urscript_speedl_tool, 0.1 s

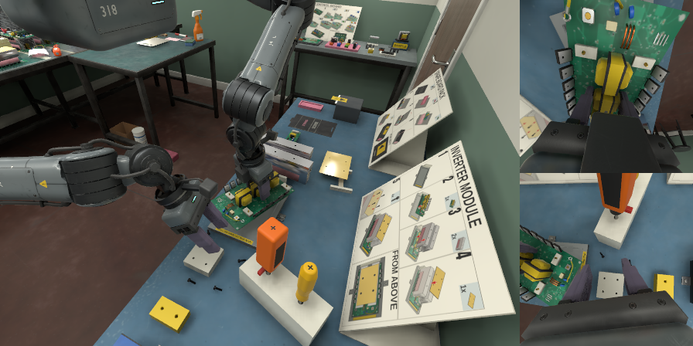R -76 464 330, 52 85 -8, -16 0 -99, 54. L 14 500 510, 15 98 14, -67 0 74, 46. Base. Camera 584, 3 65 76, 100 -4 0

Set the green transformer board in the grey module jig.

speedl(in_tool([0.000, 0.000, 0.000, 0.00, 0.00, 0.00]), a=5) # right
rq_move(109) # right
speedl(in_tool([0.005, 0.041, 0.118, -0.21, 0.02, -1.16]), a=5) # left
rq_move(156) # left
set_base([0.000, 0.000, 0.00])
